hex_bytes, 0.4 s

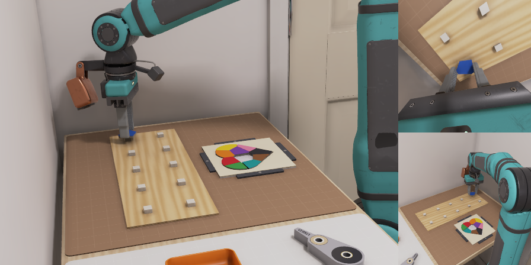R -184 424 1135, 0 100 0, -10 0 -100, 38. Camera 457, -2 36 93, 100 5 0

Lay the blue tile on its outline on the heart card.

B2C91A741800800AF9ADF
